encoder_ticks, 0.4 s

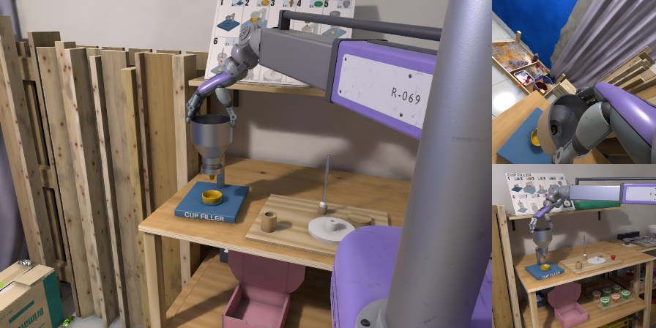R joints -33 94 245 31 -74 -60, 642 509 1057, 0 -1 -100, 0 100 -1, 93, tips 15 -11 121, 21 107 117, 4 107 122, -12 106 119, -28 99 100. Torso joints 711. Camera -269 268 1300, 92 15 -36, 17 -99 3
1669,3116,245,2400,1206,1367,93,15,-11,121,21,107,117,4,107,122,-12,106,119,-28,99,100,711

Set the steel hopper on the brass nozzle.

1670,3111,245,2401,1211,1363,88,12,4,122,19,93,121,5,96,124,-11,99,121,-28,99,100,711
